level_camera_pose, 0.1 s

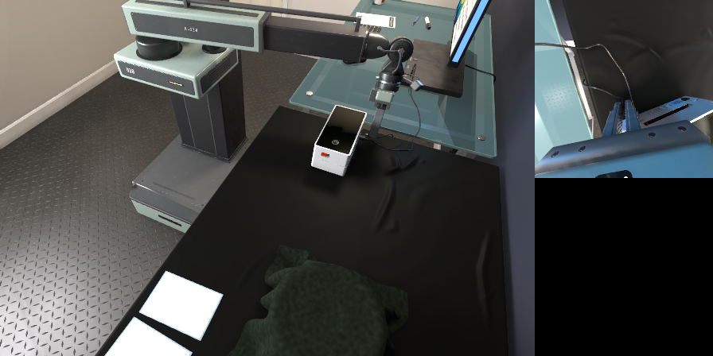R 355 662 786, -11 94 -31, -39 -33 -86, 9. Camera 689, 1 75 66, 100 -1 0
R589666447489594469461467414009

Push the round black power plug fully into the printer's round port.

R588665447488594468460466415000
